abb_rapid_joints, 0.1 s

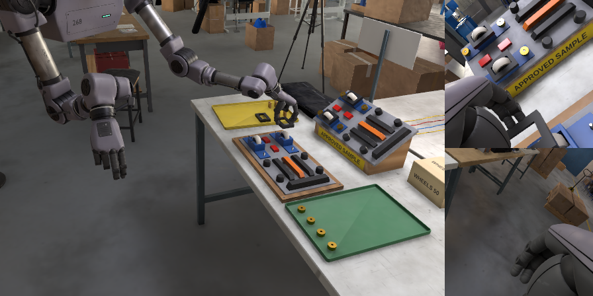R joints 2 -8 118 -29 -88 28, 444 -300 214, 0 0 -100, 79 -61 0, 29, tips 15 25 124, 22 69 125, 5 69 125, -11 40 66, -27 38 60. L joints 32 7 55 -24 -63 55, 626 417 115, 0 0 -100, -62 -78 0, 46, tips 14 -17 124, 23 -77 125, 5 -77 125, -12 -42 56, -28 -40 51. Torso joints 597. Base. Camera 1100 -874 773, -44 74 -50, 86 52 2
T_ROB_R: MoveAbsJ [2.5,-8.4,118.2,-28.9,-88.0,28.0], vmax, fine, tool0;
T_ROB_R: g_MoveTo 28.9;
T_ROB_R: Set_thumb [15.3,24.7,123.9];
T_ROB_R: Set_index [22.4,68.5,125.1];
T_ROB_R: Set_middle [5.0,68.7,125.3];
T_ROB_R: Set_ring [-11.3,40.0,66.2];
T_ROB_R: Set_little [-27.1,37.7,59.7];
T_ROB_L: MoveAbsJ [31.6,7.1,55.3,-23.8,-63.5,55.2], vmax, fine, tool0;
T_ROB_L: g_MoveTo 45.7;
T_ROB_L: Set_thumb [14.4,-16.6,124.2];
T_ROB_L: Set_index [23.2,-77.3,125.4];
T_ROB_L: Set_middle [5.0,-77.3,125.0];
T_ROB_L: Set_ring [-11.7,-42.0,56.1];
T_ROB_L: Set_little [-27.7,-40.0,50.6];
Set_torso [596.8];
Set_base [0.0,0.0,0.0];

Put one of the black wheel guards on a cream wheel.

T_ROB_R: MoveAbsJ [2.4,-8.5,118.3,-28.8,-88.0,28.0], vmax, fine, tool0;
T_ROB_R: g_MoveTo 29.2;
T_ROB_R: Set_thumb [15.4,24.8,123.9];
T_ROB_R: Set_index [22.7,68.4,125.1];
T_ROB_R: Set_middle [5.0,68.0,125.3];
T_ROB_R: Set_ring [-11.5,39.9,65.7];
T_ROB_R: Set_little [-27.1,37.8,59.1];
T_ROB_L: MoveAbsJ [34.0,5.8,48.7,-26.2,-60.1,58.1], vmax, fine, tool0;
T_ROB_L: g_MoveTo 30.7;
T_ROB_L: Set_thumb [16.4,-36.5,120.7];
T_ROB_L: Set_index [22.3,-67.2,123.7];
T_ROB_L: Set_middle [5.0,-66.6,122.3];
T_ROB_L: Set_ring [-11.5,-41.2,56.3];
T_ROB_L: Set_little [-27.4,-39.7,51.3];
Set_base [0.0,-0.1,0.0];
